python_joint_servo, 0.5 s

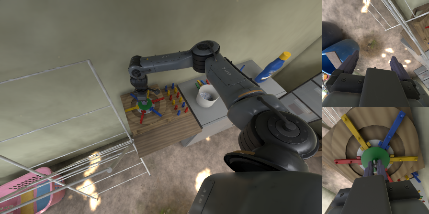R joints 78 47 -95 82 -75 -6 90, 521 -329 143, 0 0 -100, 57 -82 0, 15. L joints 167 46 -126 128 -82 53 159, 320 250 554, 0 0 -100, 0 -100 0, 94. Torso joints 528. Base. Head -55 62. Camera 197 -53 834, 27 -39 -88, -82 -58 0
right.servo_j([1.353, 0.820, -1.654, 1.429, -1.308, -0.110, 1.565])
right.gripper.move(0.015)
left.servo_j([2.922, 0.796, -2.206, 2.236, -1.434, 0.933, 2.772])
left.gripper.move(0.094)
torso.move(0.528)
base.move(0.000, 0.000, 0.000)
head.move(-0.956, 1.077)

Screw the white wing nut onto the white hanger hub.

right.servo_j([1.306, 0.820, -1.580, 1.419, -1.340, -0.147, 2.700])
right.gripper.move(0.000)
left.servo_j([2.920, 0.797, -2.206, 2.238, -1.432, 0.931, 2.775])
torso.move(0.529)
